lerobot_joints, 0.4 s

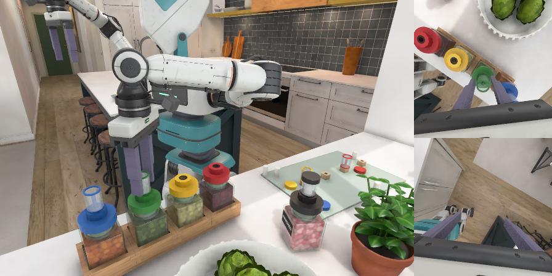R joints -5 136 35 80 -43 116 -161, 342 -376 408, 0 0 -100, 0 -100 0, 128. L joints 118 46 -106 80 -72 98 -31, 514 309 185, 0 -1 -100, 89 45 0, 46. Torso joints 388. Base. Camera 794 726 500, -71 -58 -39, -63 77 0
{"right_j1.pos": -5.2, "right_j2.pos": 136.4, "right_j3.pos": 34.6, "right_j4.pos": 80.1, "right_j5.pos": -43.2, "right_j6.pos": 115.8, "right_j7.pos": -161.5, "right_grip.pos": 100, "left_j1.pos": 118.2, "left_j2.pos": 46.4, "left_j3.pos": -105.9, "left_j4.pos": 80.2, "left_j5.pos": -71.8, "left_j6.pos": 97.9, "left_j7.pos": -30.8, "left_grip.pos": 36, "t1.pos": 388.5, "forward.pos": 0.0, "left.pos": 0.0, "turn_left.pos": 0.0}

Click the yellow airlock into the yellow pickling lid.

{"right_j1.pos": -5.2, "right_j2.pos": 136.2, "right_j3.pos": 34.6, "right_j4.pos": 80.3, "right_j5.pos": -43.3, "right_j6.pos": 115.7, "right_j7.pos": -161.4, "right_grip.pos": 100, "left_j1.pos": 120.0, "left_j2.pos": 44.9, "left_j3.pos": -104.8, "left_j4.pos": 77.3, "left_j5.pos": -70.9, "left_j6.pos": 101.1, "left_j7.pos": -31.6, "left_grip.pos": 36, "t1.pos": 389.3, "forward.pos": 0.0, "left.pos": 0.1, "turn_left.pos": 0.0}
